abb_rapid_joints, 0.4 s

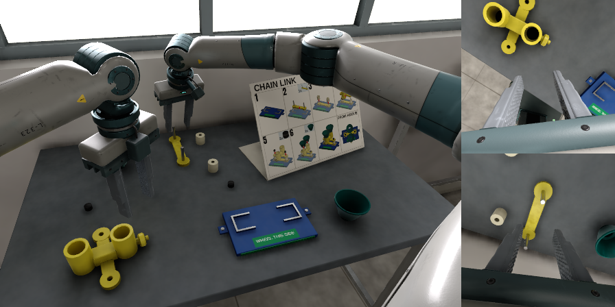R joints 90 11 -97 54 -99 73 50, 847 -99 137, 29 -3 -96, 10 100 0, 50. L joints 90 36 -82 114 -87 97 -76, 543 145 208, 0 0 -100, 43 -90 0, 51. Torso joints 730. Camera 116 246 638, 63 -48 -61, -59 -81 3
T_ROB_R: MoveAbsJ [89.9,11.5,-97.1,53.9,-99.1,73.0,50.3], vmax, fine, tool0;
T_ROB_R: g_MoveTo 50.0;
T_ROB_L: MoveAbsJ [89.7,36.0,-82.4,114.0,-87.5,96.8,-76.2], vmax, fine, tool0;
T_ROB_L: g_MoveTo 50.6;
Set_torso [730.2];

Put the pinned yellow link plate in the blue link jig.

T_ROB_R: MoveAbsJ [87.6,9.8,-98.9,52.4,-102.3,71.9,61.4], vmax, fine, tool0;
